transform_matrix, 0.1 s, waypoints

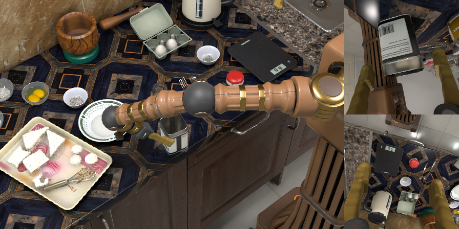R 362 42 428, 0 0 -100, 0 100 0, 100. L 405 513 107, -14 -70 -70, 98 -20 0, 100. Camera -494 1120 1570, 50 -36 -79, -61 -79 -2
right matrix: -1.000 0.001 -0.001 0.362 0.001 1.000 -0.004 0.042 0.001 -0.004 -1.000 0.428; gripper: 0.100
left matrix: 0.141 0.981 -0.137 0.405 0.690 -0.196 -0.696 0.513 -0.710 0.004 -0.705 0.107; gripper: 0.100

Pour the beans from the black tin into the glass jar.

right matrix: -1.000 0.001 0.000 0.362 0.001 1.000 -0.003 0.041 0.000 -0.003 -1.000 0.428
left matrix: 0.143 0.981 -0.134 0.409 0.695 -0.196 -0.692 0.532 -0.705 0.006 -0.709 0.137
